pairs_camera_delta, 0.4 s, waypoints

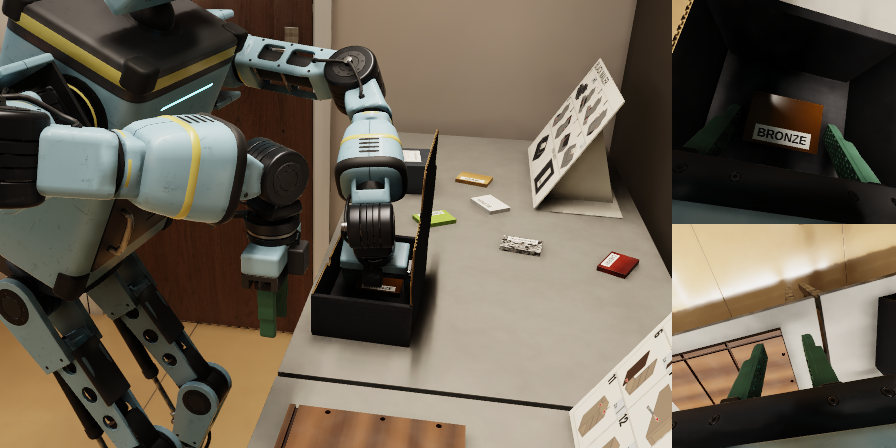R -83 124 966, -2 90 43, 21 -42 89, 40. L 77 105 1306, 11 49 86, 98 10 -18, 93. Base. Camera 669, 1 -90 -43

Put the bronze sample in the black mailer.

R: position x=+0 y=+0 z=+0 | L: position x=+2 y=-67 z=-24 rotation rx=-0.5 ry=+0.8 rz=+0.7 grip=+1 | base forward=+0 left=+0 turn_left=+0.0
